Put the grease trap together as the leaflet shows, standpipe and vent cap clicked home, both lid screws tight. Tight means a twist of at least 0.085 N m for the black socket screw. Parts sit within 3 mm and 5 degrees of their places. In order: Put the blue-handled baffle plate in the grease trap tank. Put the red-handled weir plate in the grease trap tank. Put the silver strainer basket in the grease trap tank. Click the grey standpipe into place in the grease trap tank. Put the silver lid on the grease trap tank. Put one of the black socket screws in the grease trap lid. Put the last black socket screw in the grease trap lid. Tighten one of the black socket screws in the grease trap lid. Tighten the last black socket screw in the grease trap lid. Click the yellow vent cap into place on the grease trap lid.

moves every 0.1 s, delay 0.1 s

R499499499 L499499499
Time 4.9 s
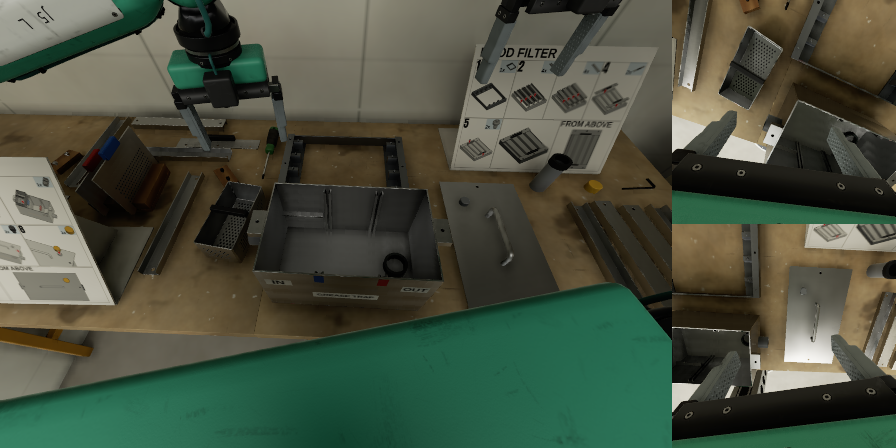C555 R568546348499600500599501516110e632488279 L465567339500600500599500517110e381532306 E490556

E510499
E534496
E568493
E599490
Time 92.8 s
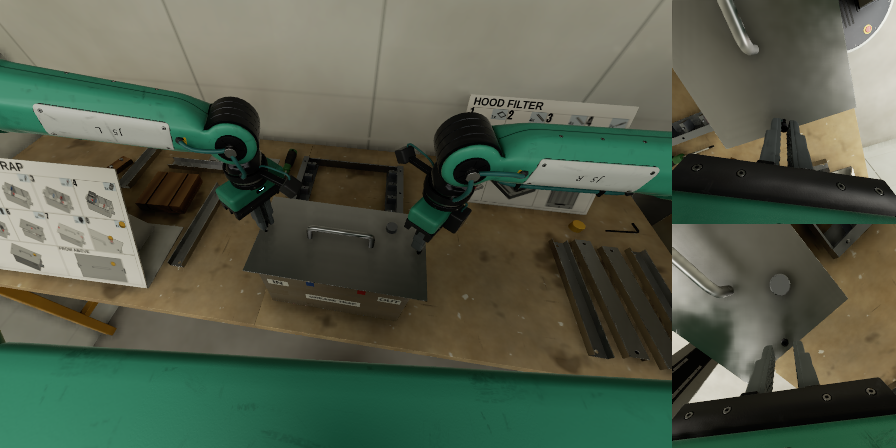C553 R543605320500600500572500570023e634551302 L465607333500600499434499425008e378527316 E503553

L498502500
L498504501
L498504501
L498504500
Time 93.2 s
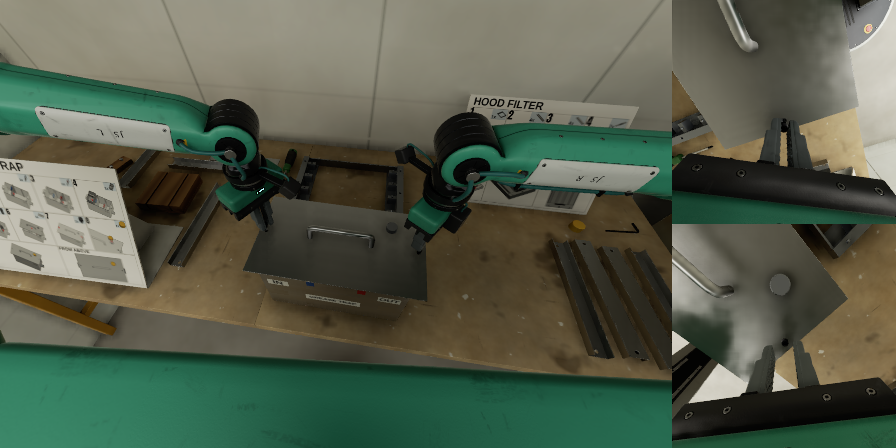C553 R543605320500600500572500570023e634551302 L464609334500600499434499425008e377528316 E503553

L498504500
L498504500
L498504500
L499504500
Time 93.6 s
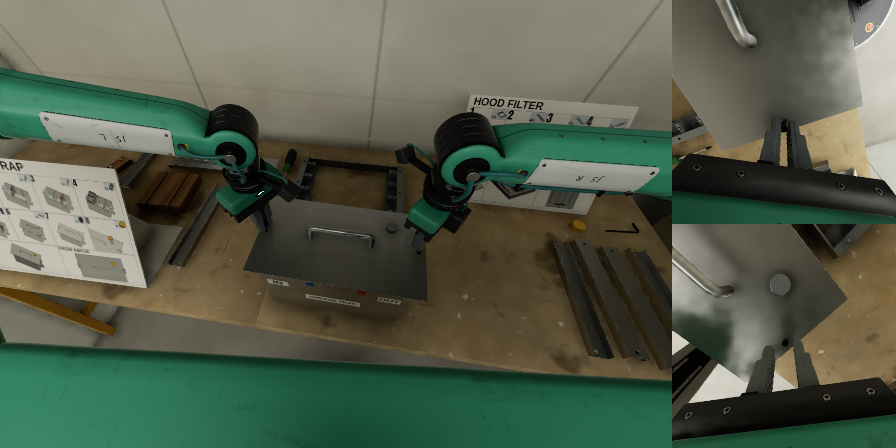C553 R543605320500600500572500570023e634551302 L463611334500600499434499425008e377529316 E503553

L500504499
L500505499
R500499499 L500505499
L500503499
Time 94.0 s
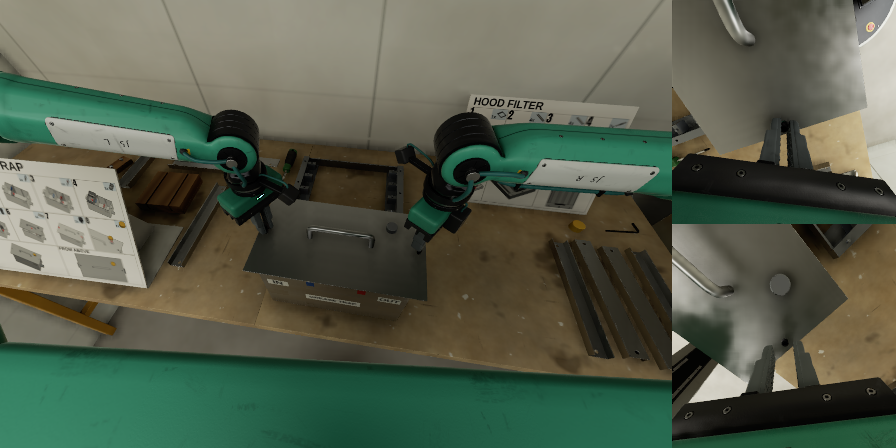C553 R543605320500600500572500570023e634551302 L463613334500600499434499425008e377530316 E503553

L500499499
hold
hold
hold
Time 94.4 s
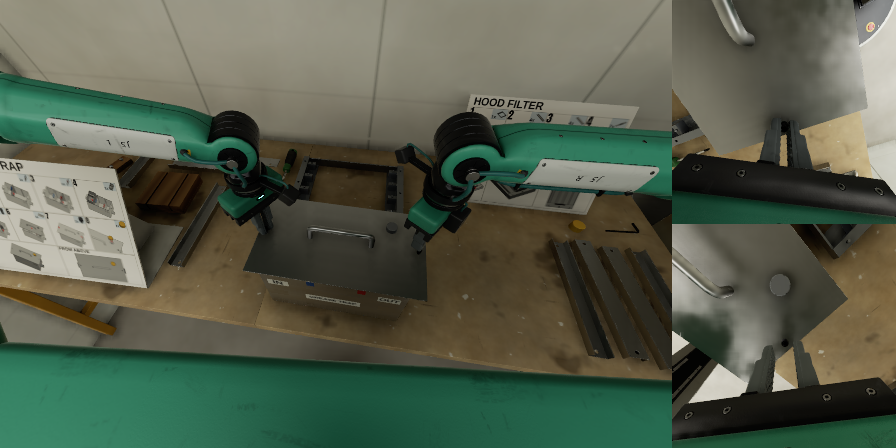C553 R543605320500600500572500570023e634551302 L463613334500600499434499425008e377530316 E503553

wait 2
R501508498500500500503
R502517497500500500496
R502517496
R501512497
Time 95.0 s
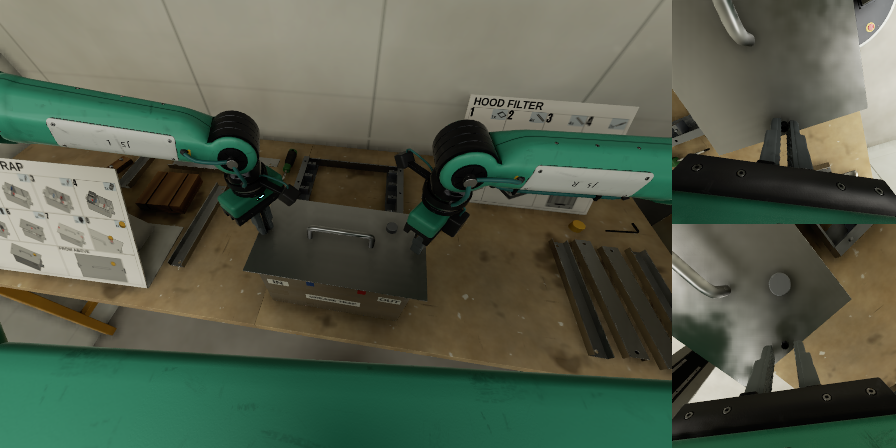C553 R544610319500600499572500570019e635554301 L463613334500600499434499425008e377530316 E503553

R500507499
R500502499
hold
hold
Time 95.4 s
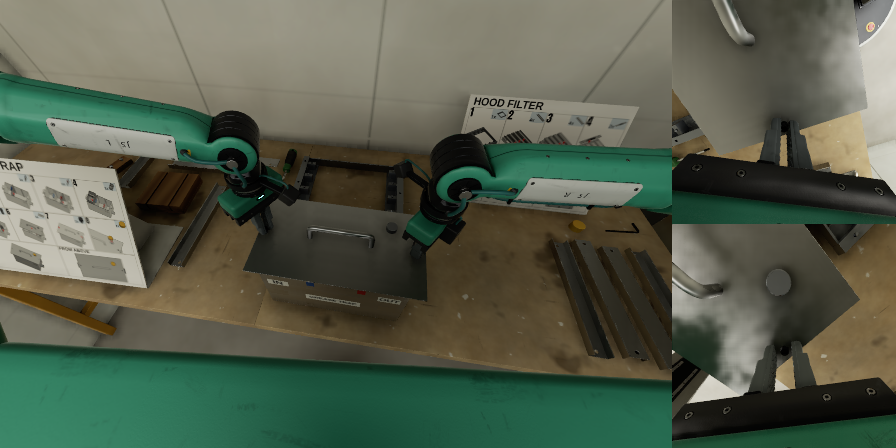C553 R544613319500600499572500570019e635555301 L463613334500600499434499425008e377530316 E503553

R500499499500523500481 L500499499500522500500
R500499500500546500500 L500499499500544500500
R499500499500555501500e500501500 L500499499500552499500e499502500
R499499499501555500500 L500499499500553499500
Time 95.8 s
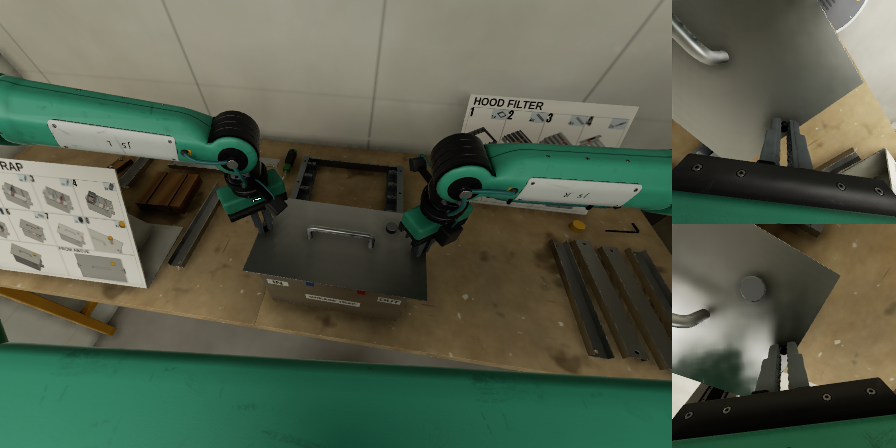C553 R544612319500600499597500523009e635555301 L463613334500600499406499467008e377531316 E503553

R499499499500556500500 L500499499501553499500
R499499499500556501500 L500499499500553499500e499502500
R499500499501555501500 L500499499500554499500
R499500499501555501500e499501500 L500499499500554500500
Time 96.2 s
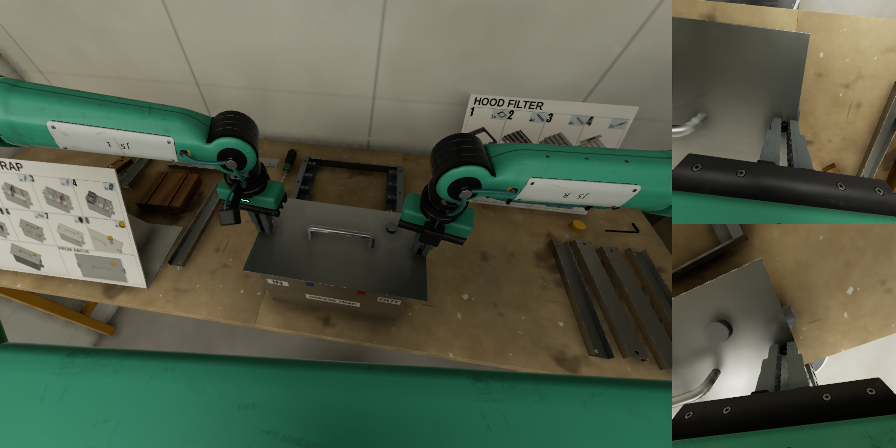C553 R544612319501600499588499452009e634556301 L463613334500600499406500535008e376532316 E503553

R499499499500556501500 L500499499500553500500
R499499499500556501500 L500499499500553499500e499502500
R500499499500555500500 L500499499500553499500
R499499499501555500500 L500499499500553499500
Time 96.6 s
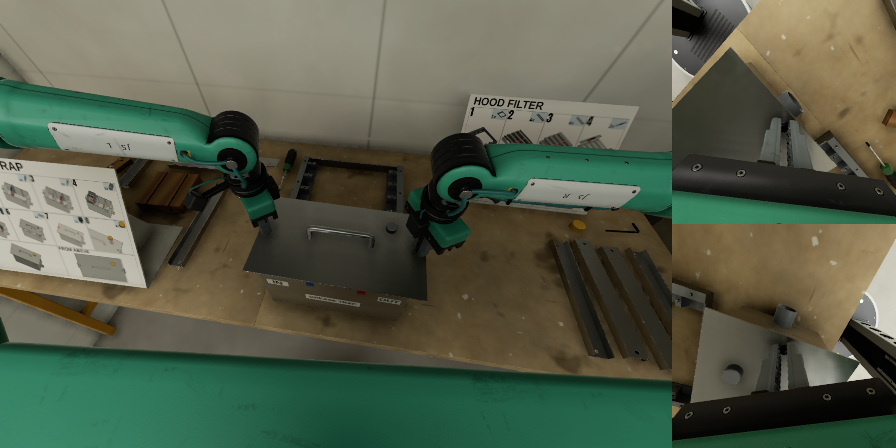C553 R544613319500600499514499401009e635557301 L463613334500600500469500595008e376533316 E503553

R499499499501556500500e500501500 L500499499500553499500e500501500
R499499499500556501500 L500499499500553499500
R499499499500555501500 L500499499500553500500
R499499499500555500500e499502500 L500499499500553500500e501502501
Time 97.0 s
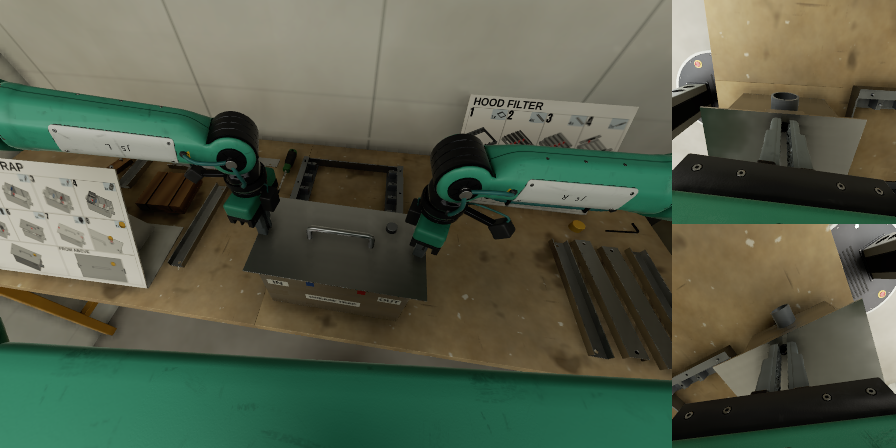C553 R544613319500600499444499417009e635558301 L463613334500600499537501593008e376534316 E503553

R499500499500556500500 L500499499500554499500
R499500499501556500500 L500499499500554499500e502502501
R499500499501555500500 L500499499500553500500
R499500499500555501500e499501500 L500499499500553500500
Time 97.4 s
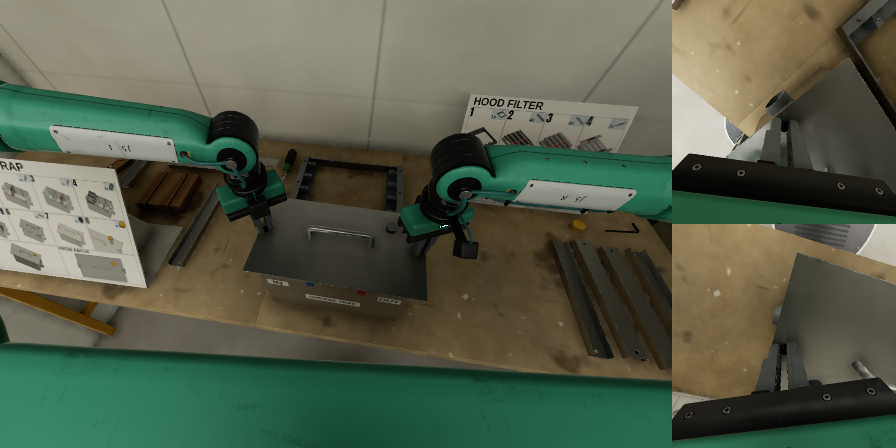C553 R544613319501600500401501485009e634559301 L463613334500600499593500538008e375534316 E503553

R499500499500556501500 L500499499500553499500
R499500499500556500500 L500499499500553499500e502502501
R499500499500555500500 L500499499500553500500
R499500499500547501515 L500499499500546500515e500501501
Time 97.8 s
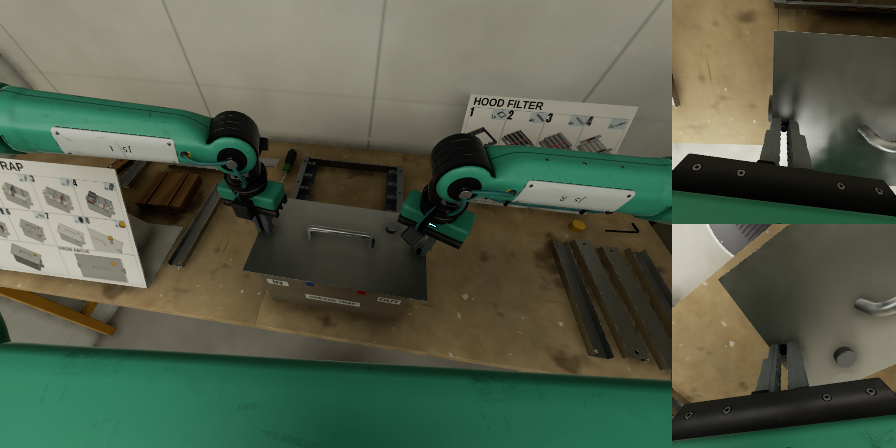C553 R544613319501600499422501563009e634560301 L463613334500600499592500460008e375535316 E503553

R499500499500509500510 L500499499500509500510
R499500499500468500500 L500499499501468500500e500497500
R500499499500448500500 L500499499500448500500
R501499498500444500500e500495500 L500499498500444500500
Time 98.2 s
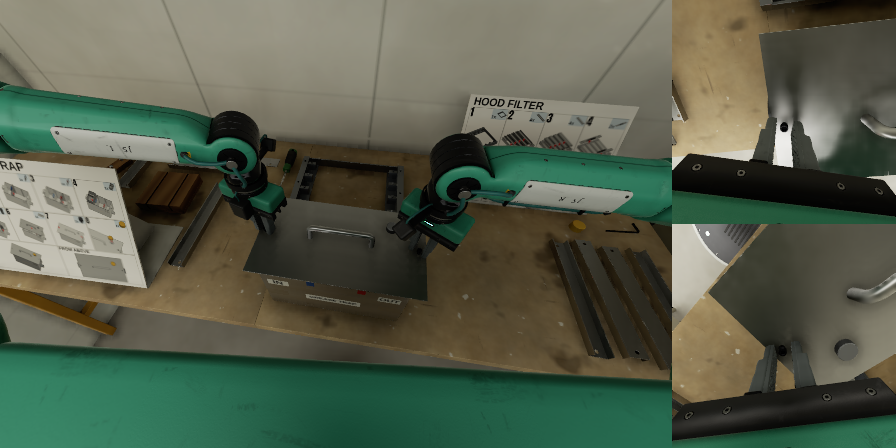C553 R544613319500600499420501559018e634561301 L463613334500600500594500465018e376535316 E503553

R500499498500444500500 L500500498500444501500
R500499499500444500500 L500499499500444501500e501496501
R500499500500444500500 L500499499500444500500
R500499499500444500500 L500499499500444500500
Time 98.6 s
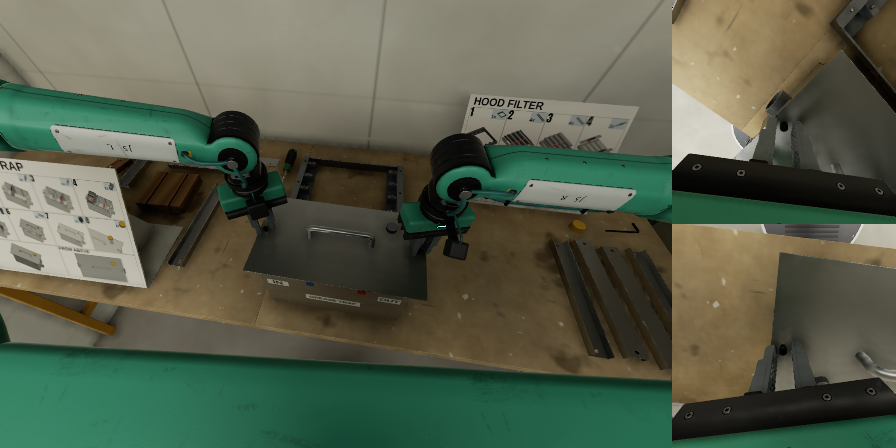C553 R544613319500600499402500480018e635559301 L463613334500600499589501546018e376534316 E503553

R500499499501444500500e500496500 L500500499500444500500e502499501
R500499499501444500500 L500499499500444500500
R500499499500445500500 L500499499501444501500
R500500498499445500500 L500499499500444501500e501498501
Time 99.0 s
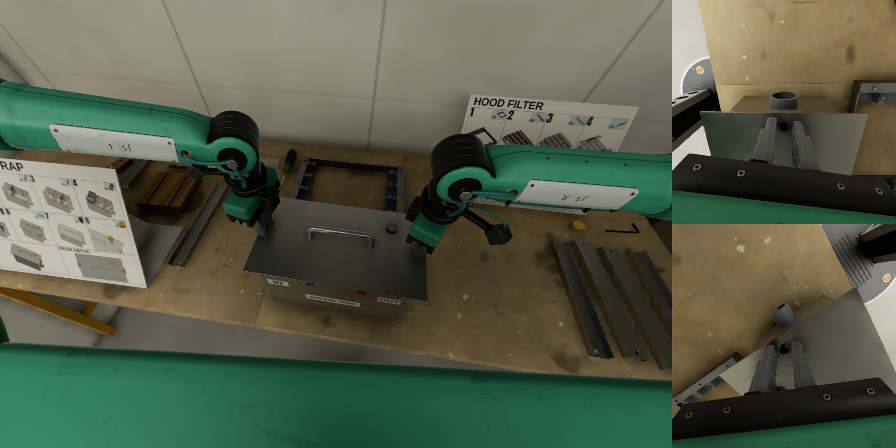C553 R544613319500600500449500414018e635558301 L463613334500600499525501597018e376534316 E503553

R500500499500444500500 L500499499500444500500
R500499499500444500500 L500499499501444500500e501497500
R500499499500444500500 L500499499501444500500
R500499499500444500500e499495501 L500499499500444500500e503497501
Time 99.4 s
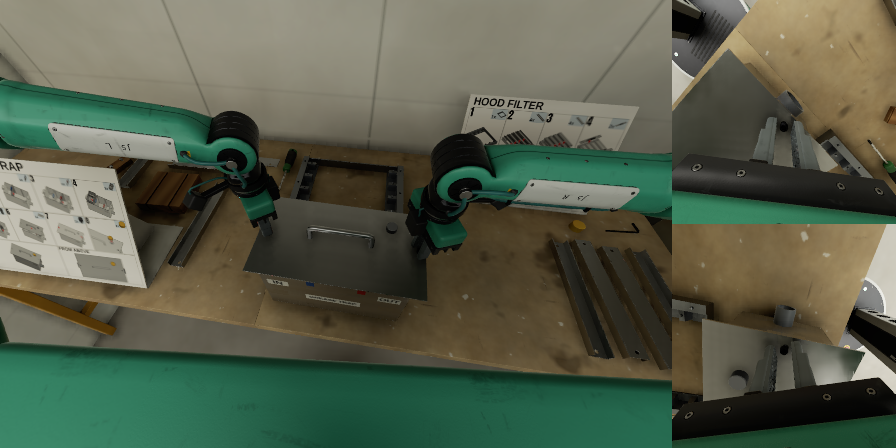C553 R544613319500600499530499405018e635557301 L463613334500600500445500583018e376533316 E503553

R500499499500444499500 L500499499500444500500
R500499499500444499500 L500499499500444501500
R500500499500444500500 L500500498500444501500e503498502
R500500499500444500500 L500500498500445500500
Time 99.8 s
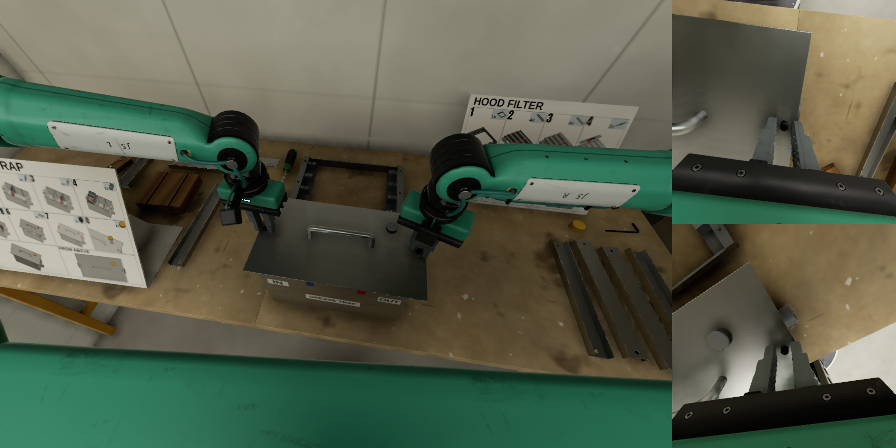C553 R544613319500600500595500468018e635556301 L463613334500600500400500504018e377531316 E503553

R500499498500444500500 L500499499500445500500
R500499498500444500500e500496501 L500498499500444500500e503497501
R500499499500444500500 L500499499500444501500
R500499499500448500500 L500499499500448500500
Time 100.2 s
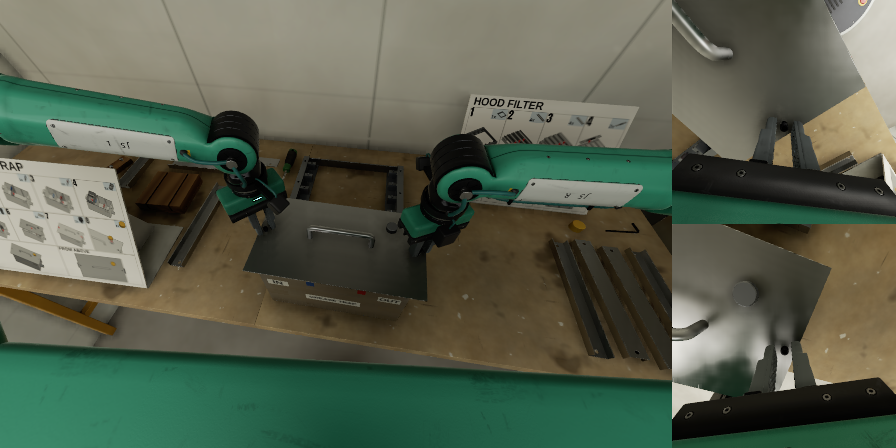C553 R544613319500600500587500549018e635555301 L463613334500600500430499429018e377530316 E503553

R500499499500468499500 L500499499500467500500
R500499499500489499500 L500499499500488500500
R500499499500498500500
hold
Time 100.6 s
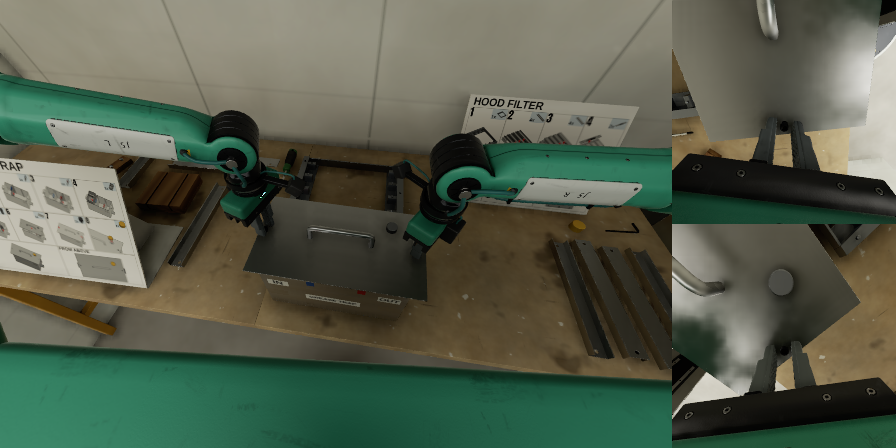C553 R544613319501600499569500572018e635555301 L463613334500600499454500411018e377531316 E503553

hold
R500500499500524500482 L500499498500523500482e502498501
R499500499500547500500 L500499498500546500500
R499499499501555500500e499502501 L500499499500556500500
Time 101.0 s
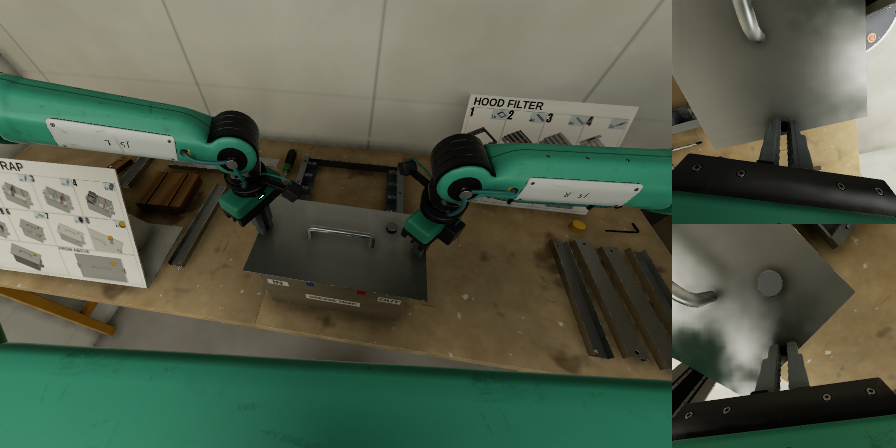C553 R544613319500600499584500554009e635555301 L463613334500600499434499424009e377530316 E503553

R499499499501556500500 L500499499500556499500
R499499499500556501500e499502500 L501499499500556499500
R499499499500556501500 L501499499500556499500e501502501
R499499499501556501500 L501499499500556499500
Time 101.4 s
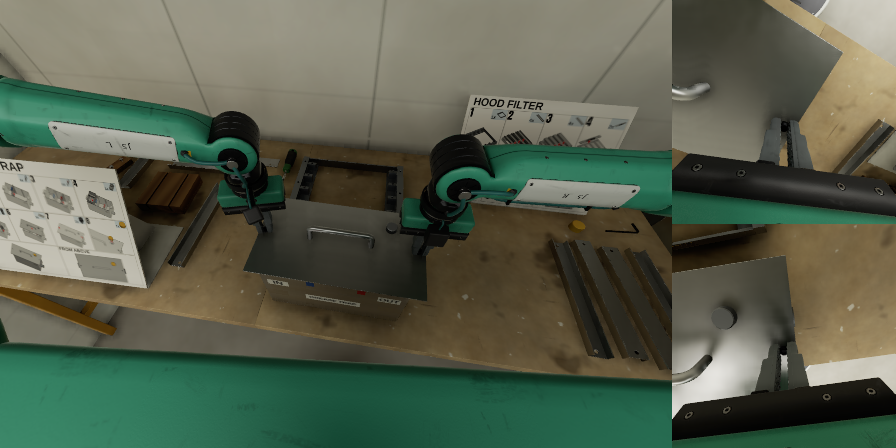C553 R544613319501600499597499474009e635556301 L463613334499600499400499498009e377532316 E503553

R499499499501556501500 L501499499500556499500
R499499499500556501500e500502500 L501499499500556499500e499501500
R499499499500556501500 L501499499500556499500
R499499499501556501500 L501499498500556499500
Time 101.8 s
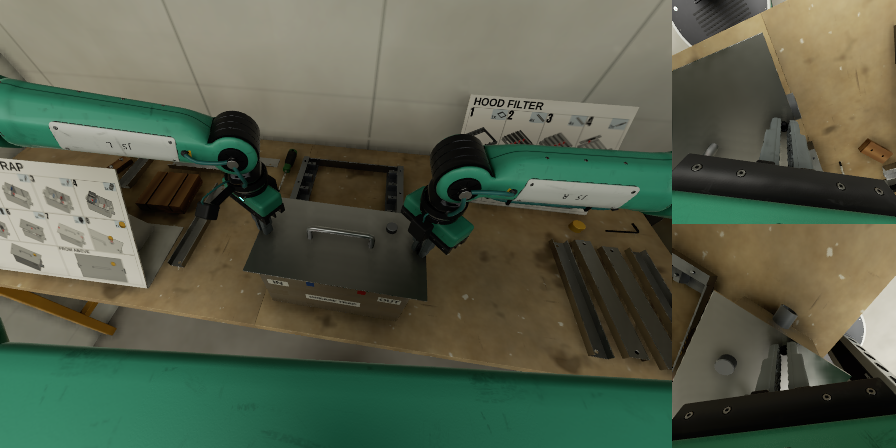C553 R544613319501600499545499411009e635557301 L463613334499600499432500573009e377532316 E503553

R499499499501555500500e499502500 L501499498500556499500e499503500
R499499499500555500500 L501499498500556499500
R499499499501556501500 L501499498500556499500e499502500
R499499499501556501500 L501499498499556499500
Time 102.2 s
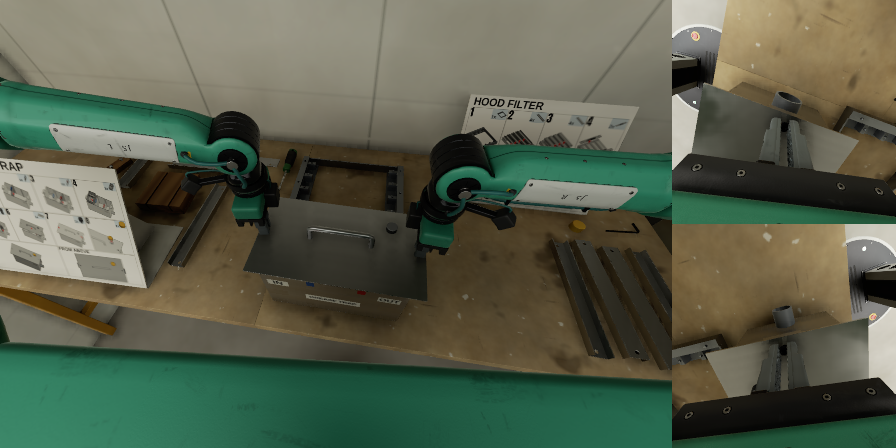C553 R544613319501600499464499407009e634558301 L463613334499600500509500600009e376533316 E503553

R499499499501556501500e500502500 L501499498499556499500e501502501
R499499499500556500500 L501499498500556499500
R499499499500556500500 L501499498500556499500
R499499499501556501500e500502500 L501499498500556500500e502502502
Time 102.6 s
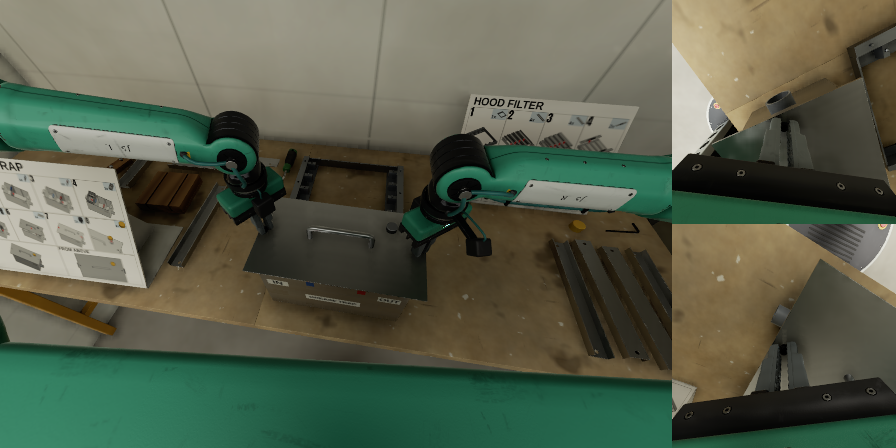C553 R544613319501600499407500464009e635559301 L463613334500600500580500560009e376534316 E503553

R499499499501556501500 L501499498500556500500
R499499499500556501500 L501499498500556499500e502502501
R499499499500556500500 L501499498499556499500
R499499499500556500500 L501499498499556500500
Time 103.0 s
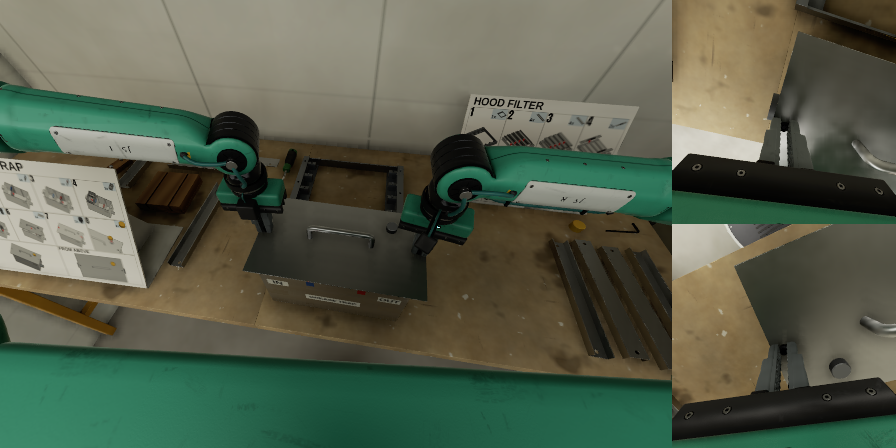C553 R544613319501600499416501555009e635560300 L463613334500600500596500471009e375535316 E503553

R499499499501548501514e500501500 L501499498500548500515e502501502
R499499499500509501510 L501499498500509500510
R499499499500468500500 L500499498500468500500
R500500499500448500500 L500500499500448500500e499499500
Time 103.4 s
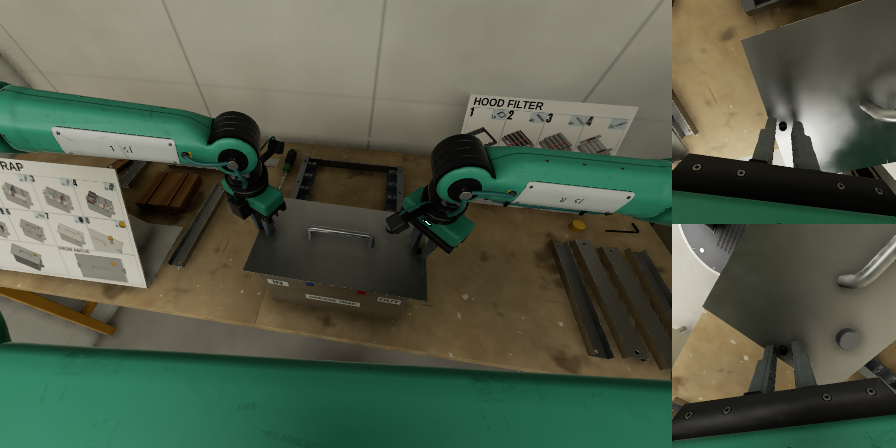C553 R544613319500600500426500568019e634561301 L463613334499600500590500456019e376535317 E503553

R500500499500444500500 L500500499500444500500
R500499499500444499500 L500499499500444500500e500498500
R500499499500444499500 L500499499500444500500
R500499499500444500500e501496500 L500499499500444500500e502499501
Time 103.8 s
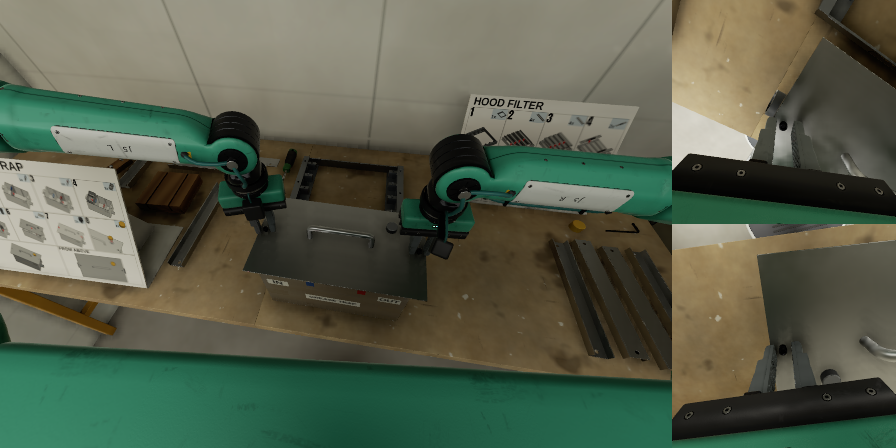C553 R544613319501600499400501501019e634560301 L463613334500600499596500527019e376535316 E503553

R500499499500444500500 L500499499500444500500
R500499499500444500500 L500499499500444501500e501498501
R500500499500444500500 L499500498500444501500
R501499499500445500500 L500499499501444500500e501497500
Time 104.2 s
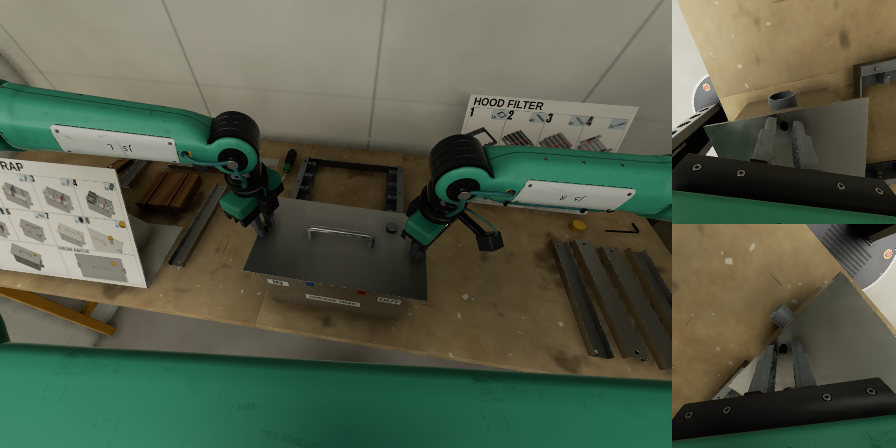C553 R544613319500600500440500420019e634558301 L463613334500600499535501594019e376534316 E503553

R500499498500445500500 L500499499501444500500
R500499498500444500500e500497500 L500499499500445500500
R500500499500444500500 L500499499500445500500
R500499500500444500500 L500499499500444500500e503498501
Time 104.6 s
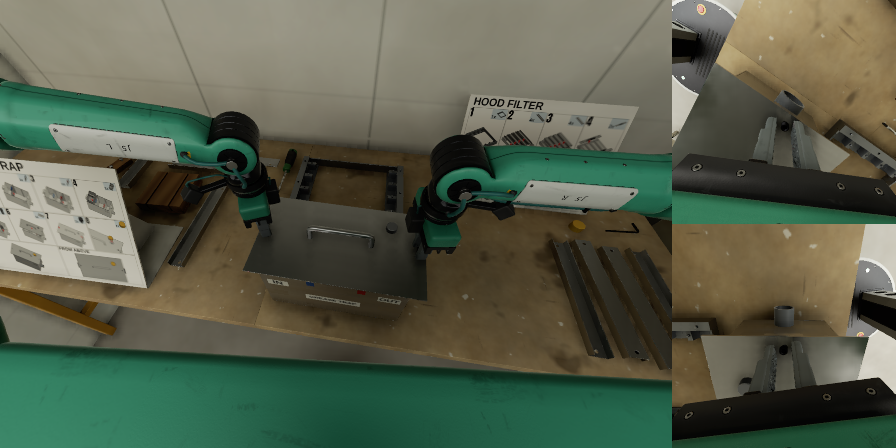C553 R544613319500600500519500402019e635558301 L463613334500600500454500589019e376533316 E503553

R500499499500444500500 L500499499500444500500
R500499499500444500500e499496501 L500499499500444501500e501497501
R500499499500444499500 L500500498500444501500
R500499499500445499500 L500499499500444500500e503498501
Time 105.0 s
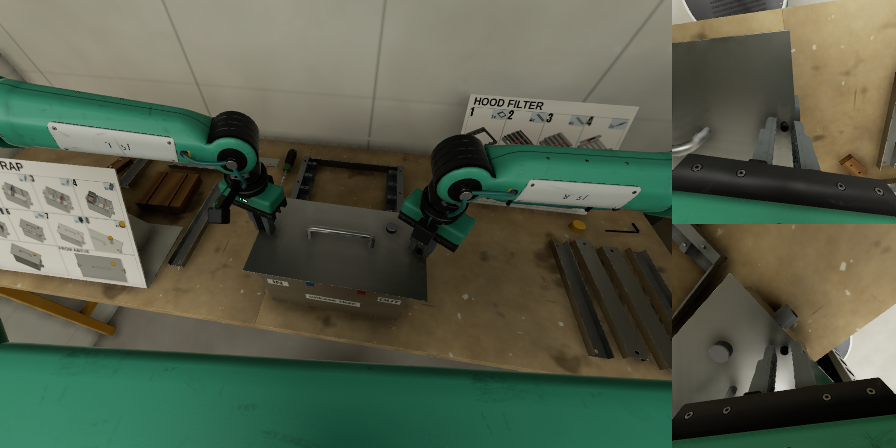C553 R544613319500600500580500440019e635557301 L463613334500600499406500535019e376532316 E503553

R500500499500445500500 L500499499500444500500
R500499499500444500500 L500499499500444501500e501497501
R500499498500444500500 L500500498500444501500
R500499498500444500500 L500499499500444500500e501497500
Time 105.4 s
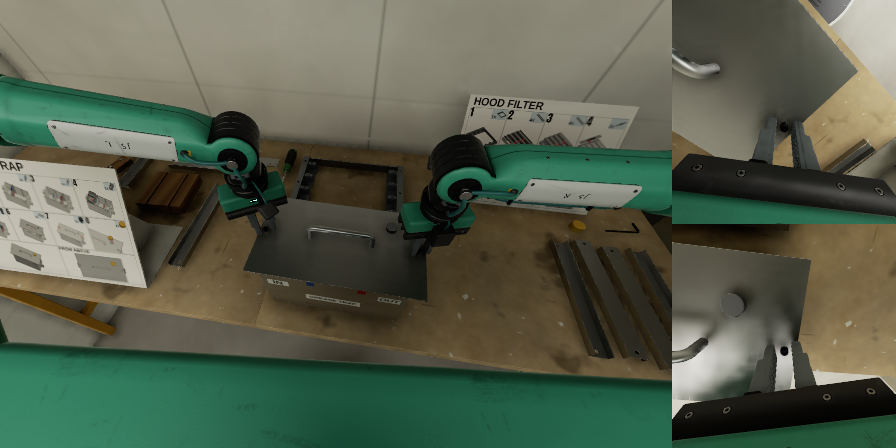C553 R544613319500600500598500519019e635556301 L463613334500600499411499454019e377531316 E503553

R500499499500448499500 L500499499500448500500
R500499499500467499500 L500499499500468500500
L500500499500489500500
hold
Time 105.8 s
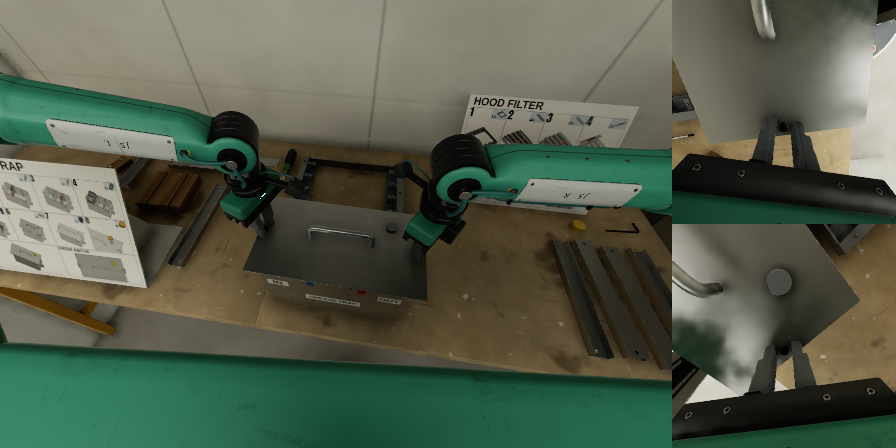C553 R544613319501600500570500571019e635555301 L463613334500600499453500412019e377530316 E503553

hold
R500499499500523500481e501499500 L500499499500523500481
R499499499500546501500 L500499499500546500500
R499500499500555500500e500500501 L500499499500555500500
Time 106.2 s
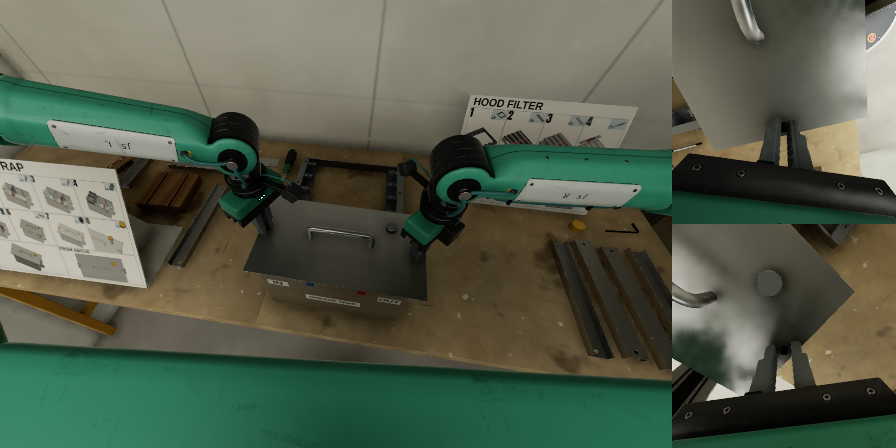C553 R544613319500600499585500553009e635556301 L463614334500600499434499425008e377531316 E503553

R499500499500556500500 L500499499501556500500e500501500
R499500499501556500500 L500499499501556499500
R499500499501556501500 L501499499500556499500
R499500499500556501500 L501499499500556499500e501502501
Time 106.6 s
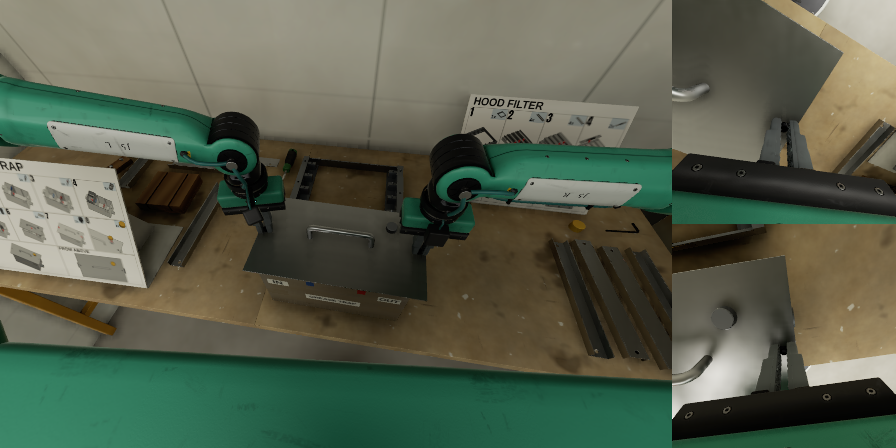C553 R544613319501600500593499463009e635556301 L463613334499600500400500509008e376532316 E503553

R499500499500556501500 L501499499500556499500
R499500499500556501500e500501500 L501499499500556499500
R499500499501556501500 L501499499500556499500
R500500499501556500500 L501499499500556499500e499502500
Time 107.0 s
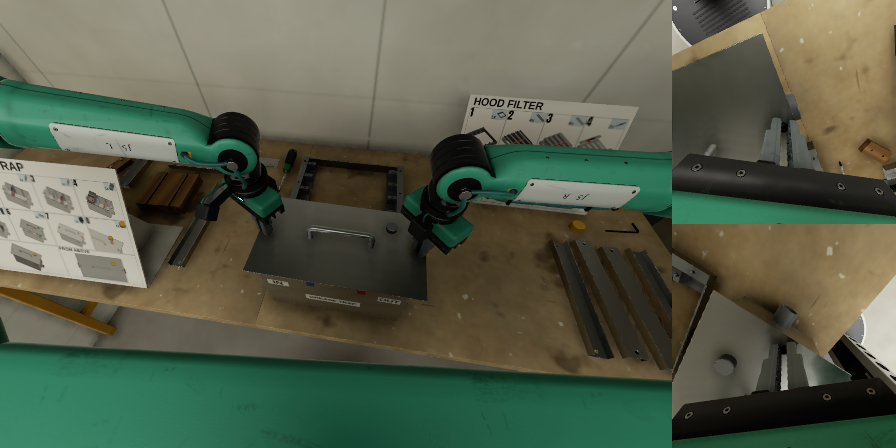C553 R544613319500600499545499411008e635557301 L463613334499600500432500573008e376533316 E503553

R500500499500556500500 L501499499500556499500
R500500499500555500500 L502499499500556499500
R500500499501555500500e500502500 L502499498500556499500e501502501
R500500499501556501500 L502499498500556499500
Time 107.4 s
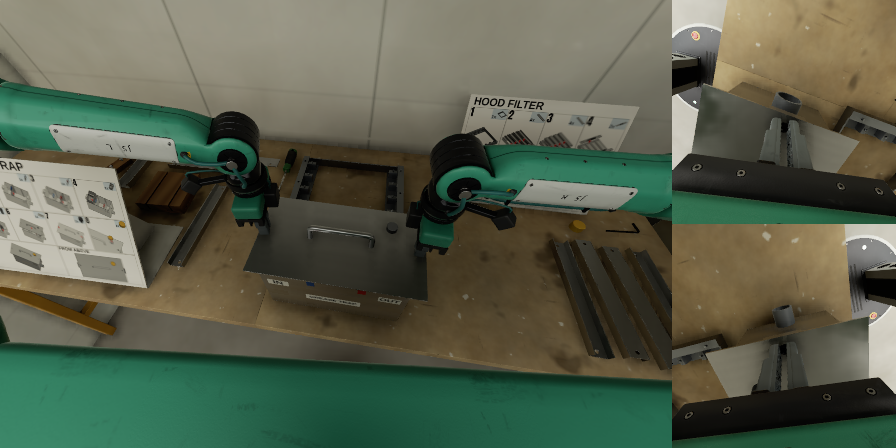C553 R544613319501600499454500411008e635558301 L463613334500600500519500598008e376533316 E503553

R500500499500556501500 L502499498500556500500
R500500499500556500500e499502501 L502499498500556500500e500501501
R500500499500556500500 L501499498499556499500
R499500498501556500500 L501499498499556499500
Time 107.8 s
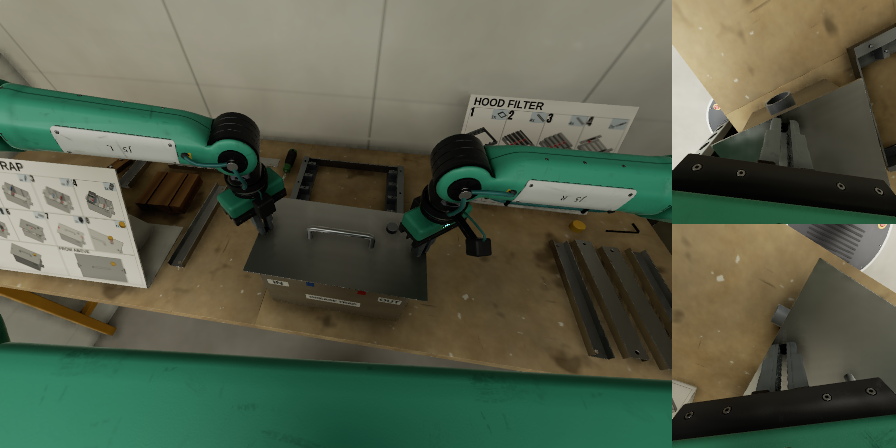C553 R544613319501600499406500465008e635559300 L463613334499600500580500560008e376534316 E503553

R499500498501556500500 L501499497499556500500e500501501
R499500498500555501500e499502500 L501499497500556500500
R499500498500555501500 L501499497500556499500
R499500498500556501500 L501499497499556499500
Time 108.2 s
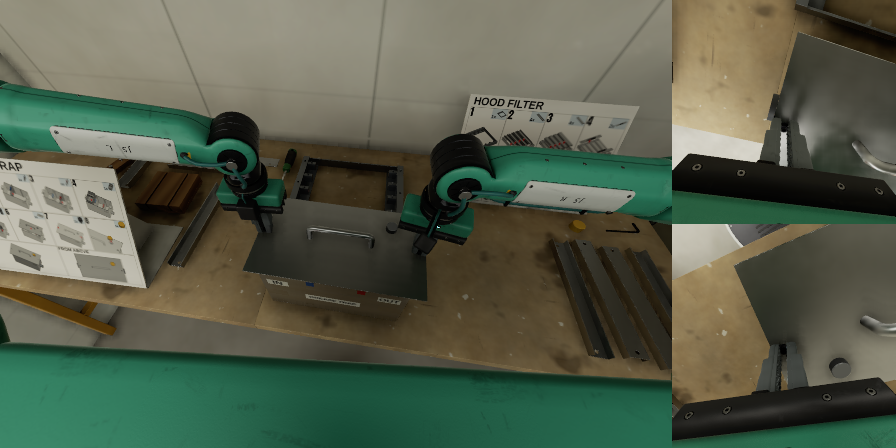C553 R544613319501600500416501554008e634560300 L463613334500600500596500471008e375535316 E503553

R499500499500548501515 L501499497499548500514e501502502
R499500499500509500511 L500499497500509500510
R499500498500468500500 L500499498500468500500
R500499498500448500500e500495501 L500499498499448500500e502498501
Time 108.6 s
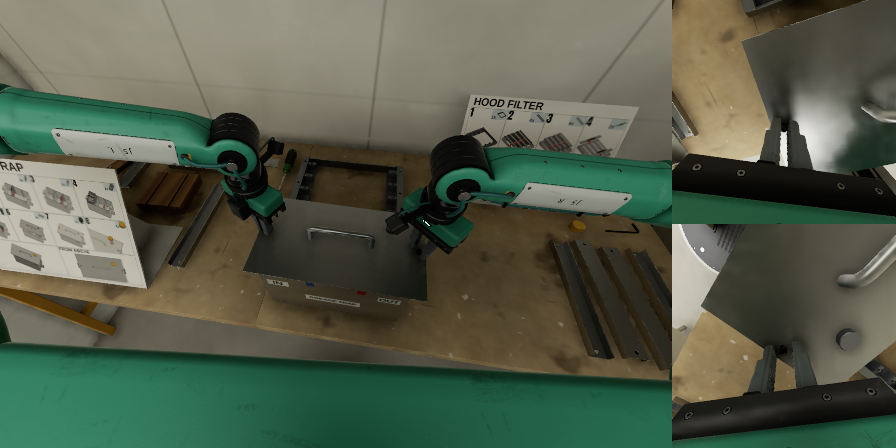C553 R544613319501600499433501574019e634562300 L463614334500600500585500447008e375536316 E503553

R500499499500444500500 L500499497499443500500
R500499499500444500500 L500499497500443500500
R500499499500444500500 L500499499500444501500e503498502
R500499499500444500500 L500499500500444500500
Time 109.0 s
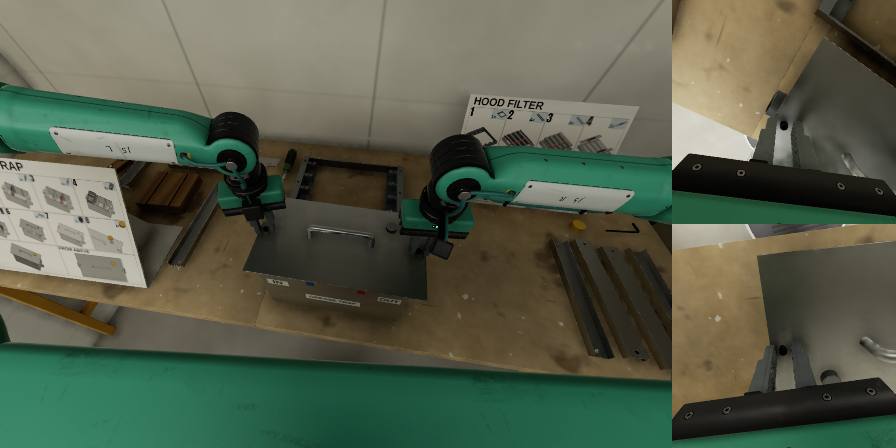C553 R544613319500600499400500501019e634560301 L463613334500600500596500527018e375535316 E503553

R500499499500444500500 L501499499500444500500
R500499499500444500500e500496500 L500500498500444500500e500499500
R500499499500444500500 L500500499500444500500
R500499499500444500500 L500499499500444500500e503498501
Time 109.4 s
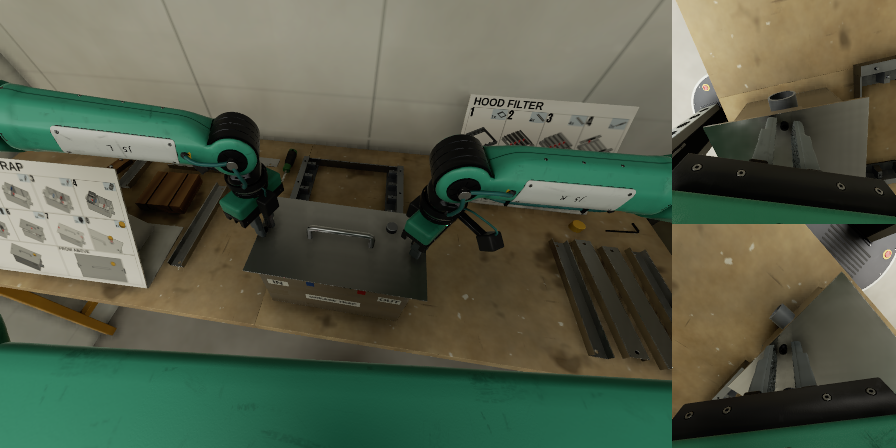C553 R544613319500600499432500426019e635559301 L463613334500600500544500590018e376534316 E503553

R500500499500445500500 L500499499500444501500
R500500499500445500500 L500499499500445501500
R500500499500444500500e500496500 L500499499500445500500e501498500
R500499499500444500500 L500499499501444500500
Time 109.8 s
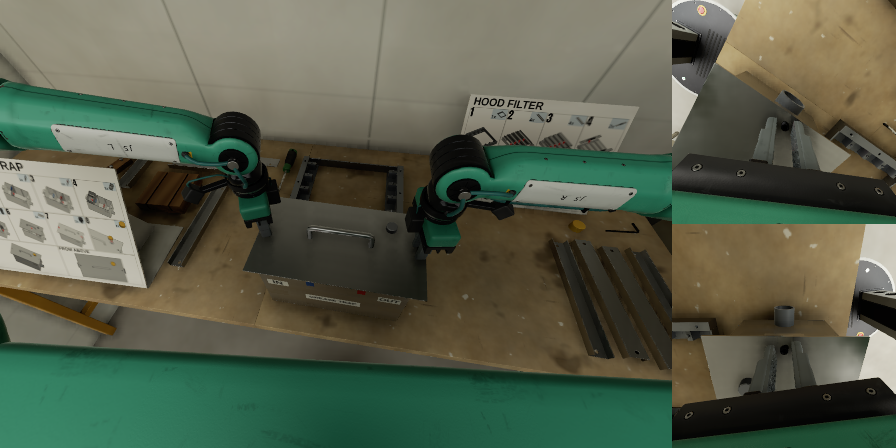C553 R544613319500600499509499400019e634558301 L463613334500600499464501593018e376534316 E503553

R500498499500444500500 L500499499501444500500
R500499498500444500500 L500499499500444500500e503498501
R500500499500444500500 L500499499500444500500
R500500499500444500500 L500499499500444501500
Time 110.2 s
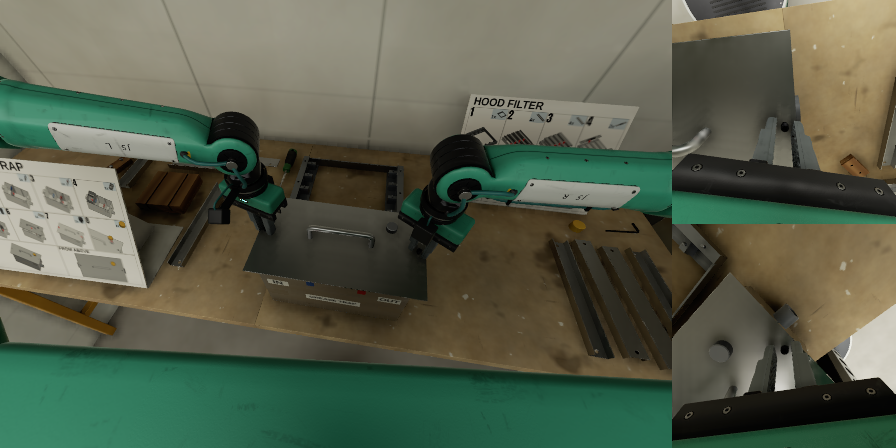C553 R544613319500600499580500440019e635556301 L463613334500600500406500535018e376532316 E503553

R500499499500444499500e499496501 L499500499500444501500e502498501
R500499499500444499500 L500500499500444500500
R500499499500444500500 L500499498500444500500e503497501
R500499499500444500500 L500499499500444500500
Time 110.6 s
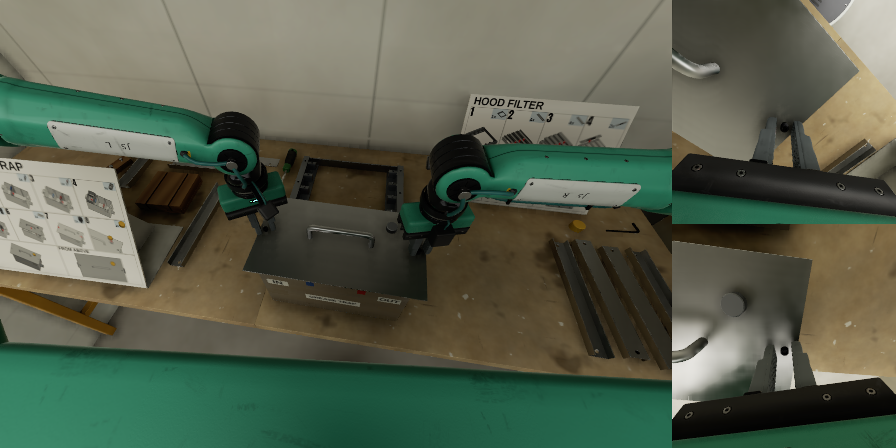C553 R544613319500600499598500520019e634555301 L463613334500600500411500454018e377531316 E503553

R500499499500448500500 L500499499500448500500
R500499498500468500500 L500499499500468500500
R500499499500488500500 L500499499500488501500
hold
